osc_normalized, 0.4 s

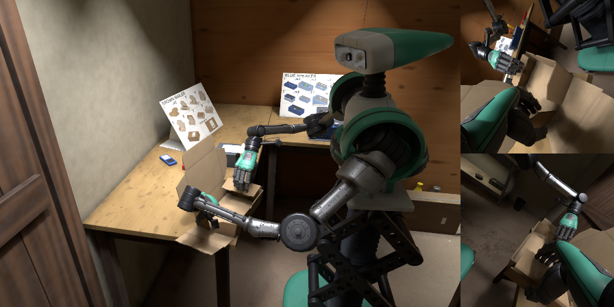R 410 -61 877, 2 12 -99, 20 97 13, 58, tips 15 10 124, 21 83 125, 4 83 125, -13 83 122, -28 85 109. L 537 146 853, 33 -23 -91, 50 86 -4, 33, tips 15 -23 124, 21 -71 126, 4 -71 126, -12 -72 122, -27 -73 109. Base. Camera 262 979 1572, 18 -87 -46, -98 -20 -1

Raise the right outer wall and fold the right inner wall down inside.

[0.000, 0.000, 0.000, 0.000, 0.000, 0.000, -0.19, 0.000, 0.000, 0.000, 0.000, 0.000, 0.000, 0.000, 0.000, 0.000, 0.000, 0.000, 0.000, 0.000, 0.000, 0.000, 0.001, 0.014, 0.005, 0.000, 0.000, 0.000, 0.60, 0.000, -0.046, 0.000, 0.000, 0.050, 0.000, 0.000, 0.052, 0.000, 0.000, 0.046, 0.000, 0.000, 0.050, -0.001, 0.000, 0.000, 0.000]
